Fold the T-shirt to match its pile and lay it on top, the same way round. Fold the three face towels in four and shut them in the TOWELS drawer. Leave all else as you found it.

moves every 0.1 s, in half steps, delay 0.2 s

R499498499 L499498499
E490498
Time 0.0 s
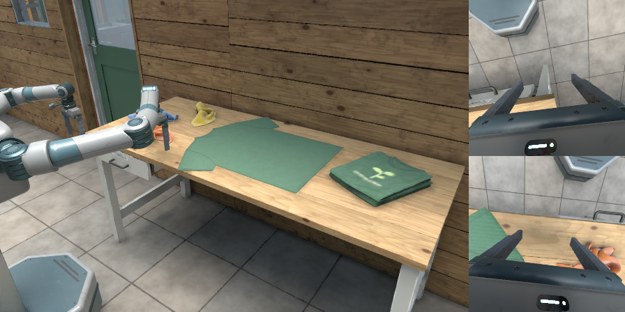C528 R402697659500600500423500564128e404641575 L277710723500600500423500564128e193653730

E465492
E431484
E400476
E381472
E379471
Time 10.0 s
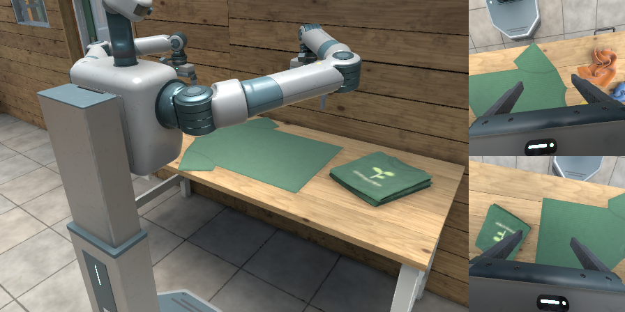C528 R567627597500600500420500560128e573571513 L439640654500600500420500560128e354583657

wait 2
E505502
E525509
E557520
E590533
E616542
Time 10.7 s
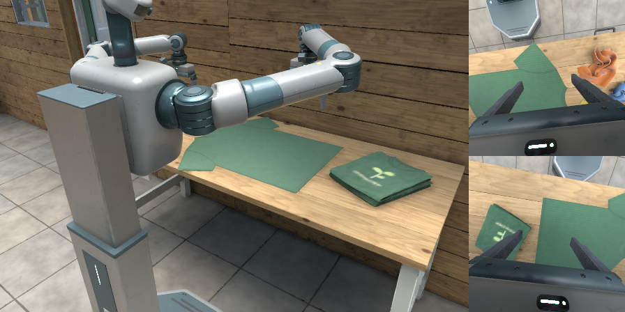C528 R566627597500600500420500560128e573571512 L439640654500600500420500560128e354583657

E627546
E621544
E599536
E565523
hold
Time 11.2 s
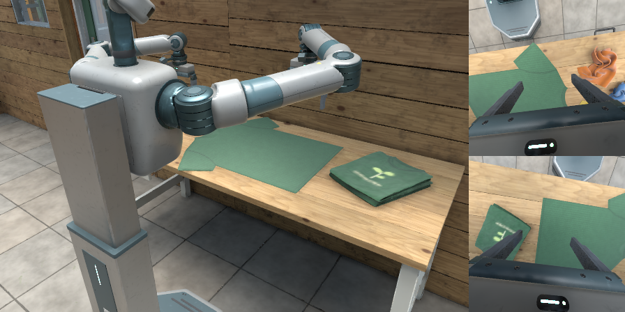C528 R566627597500600500420500560128e573571512 L439640654500600500420500560128e354583657

hold
hold
hold
hold
hold
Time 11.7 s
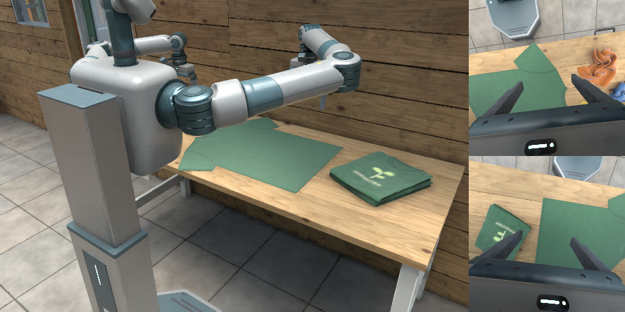C528 R566627597500600500420500560128e573571512 L439640654500600500420500560128e354583657

R491530486500500500491 L500526484500500500491
R485564476500500500483 L504552471500500500483
R480592467 L505576459
R479602466500500500491 L507582455500500500491
R479604466 L505584454
R476604465500500500491e509552474 L505584454500500500491
R475604464e506548476 L504586452e511532501
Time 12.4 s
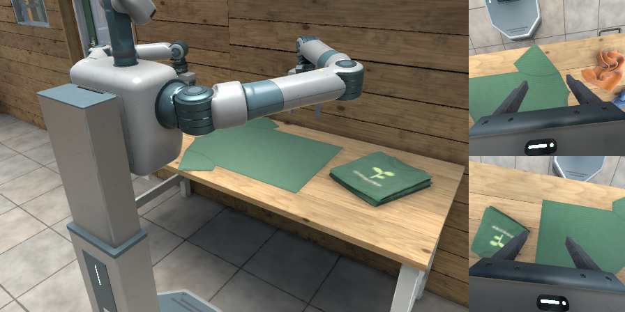C528 R564641593500600500420500560102e575579508 L440652649500600500420500560102e356590657

R476604465501500502492e506548476 L505586454500500500492e517544499
R476604465 L505586454
R476604465501500502491 L505586454502500499491
R478606464 L505586454
R476606465500500500491 L505584454500502497491
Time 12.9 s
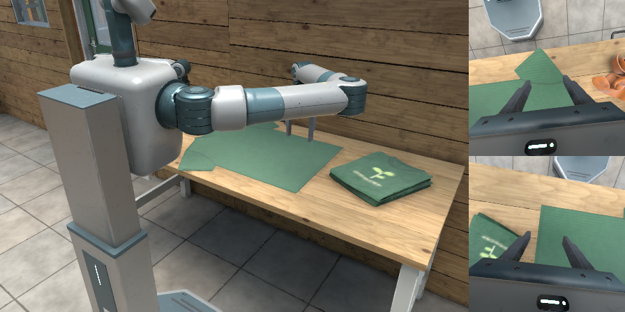C528 R559662586500600500420500560076e576589502 L441669640499600500420500560076e358599656

R476604465 L504584455
R476604465500500500492e497548487 L504586455500500500492
R478604464 L505586454500500500500
R478604464500500500491 L505586454500500500491
R476604465 L505586456e524550488
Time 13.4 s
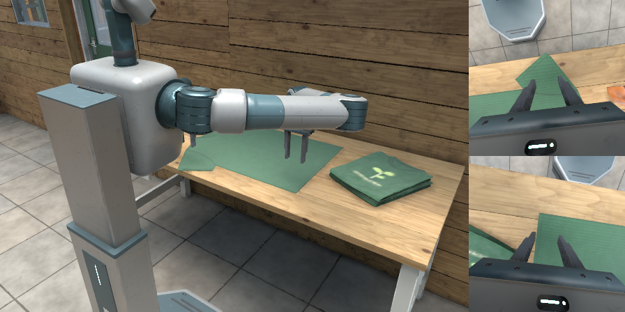C528 R555683580500600500420500560059e576599499 L442686631500600500420500561059e362610655

R477598467 L505580456
R482570476 L503558469
R489540483 L502532480
hold
hold
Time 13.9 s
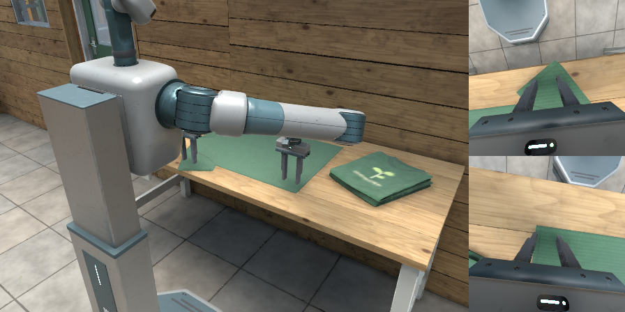C528 R551702574500600499420500560050e575608496 L444702623500600500420500561050e366618652

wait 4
R499496498
L496498498
hold
hold
L499498498
hold
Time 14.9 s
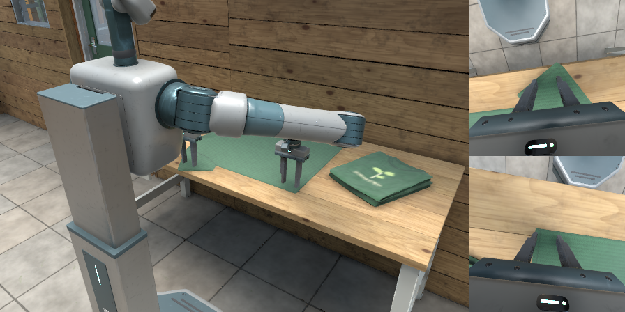C528 R551703573500600500420500560050e575608496 L443703623500600500420500561050e365619652

hold
R500508497 L500508497
R500518494502502499500 L502518496
R500528494 L502528496
R500530494 L502530496
R499522496
L500512497
hold
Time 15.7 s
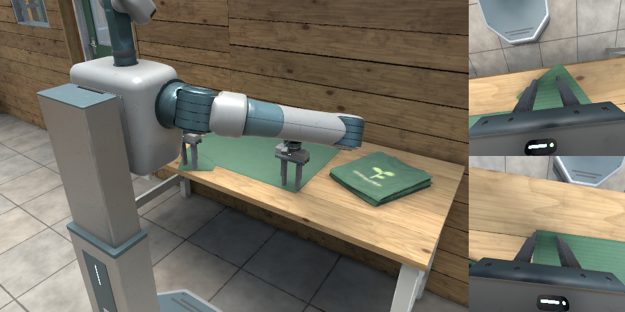C528 R551707572500600500421500561050e574611496 L444707622500600500420500561050e366621651

hold
L499498498
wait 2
R500500497 L499500498
R499502498 L499502498
R499504498 L499504498
R499506498 L499506498
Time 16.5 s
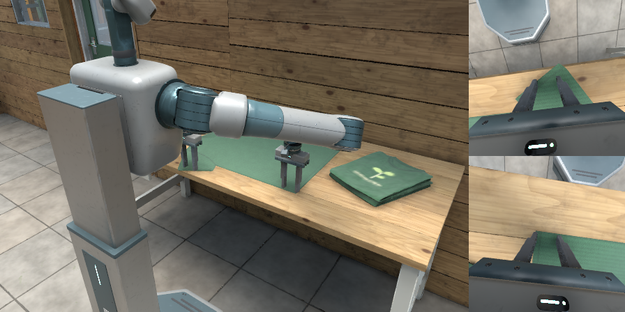C528 R551708572500600500421500561050e574611495 L444708622500600500420500561050e366622651

R499506498 L499506498
R499506498500500500494 L499506498502500499494
R497506500
R496504501500500500490 L499504498500500500495
R494504502
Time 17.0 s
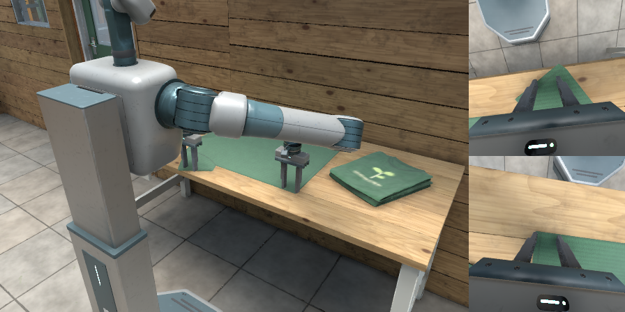C528 R551709572501600500421500561044e574611496 L444709622500600500420500561044e366622651

R493504504500500500496 L497504500500500500495
R493504504
R491504502500500503495 L497504500500500500495
R491504502
R491504502500500503494 L499504498500500500494
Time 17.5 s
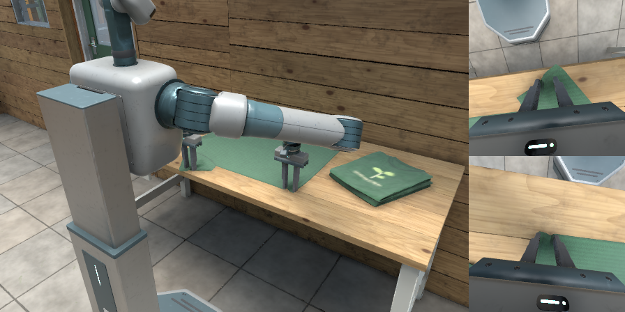C528 R551709573501600500421501561030e574612497 L444709622501600500420500561030e366622651

R491504502
R491504502500500500495 L499502498500500500495
R491504502
R491504502500500500495 L497504500500500500495
R491504502
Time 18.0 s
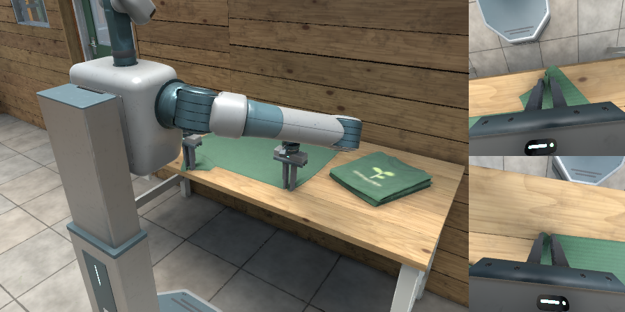C528 R550709574500600500421500561019e573612498 L444709622501600500420500561019e366622651

R490504503500500500495 L497504500500500500495
R490504503
R490504503501498502497 L497502500501500502497
R491504502
R491504502 L499504498
